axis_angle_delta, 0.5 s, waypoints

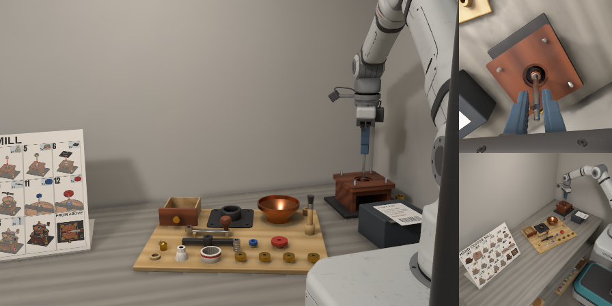R 676 -195 172, 0 -1 -100, 85 -52 0, 16. Base. Camera -391 449 488, 94 -23 -26, -25 -97 -3

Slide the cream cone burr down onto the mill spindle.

position: 0.0 0.0 5.0; rotation: 0.55 -0.35 -0.76 0.8
base: 0.0 0.0 0.0
